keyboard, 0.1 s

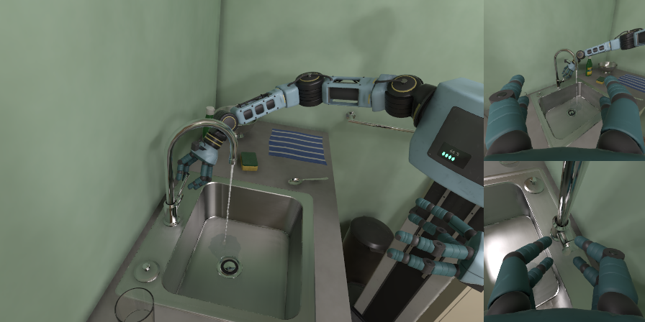R -111 598 723, -46 77 -44, -80 -15 57, 32, tips 18 -26 132, 19 22 132, -19 22 132, -19 -26 131. L 327 353 347, -75 7 66, 67 9 74, 112, tips 19 66 131, 19 -66 131, -19 -66 131, -19 66 131. Camera 891, 6 57 82, 100 -10 0

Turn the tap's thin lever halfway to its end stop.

R> z19 index 0 -1 0
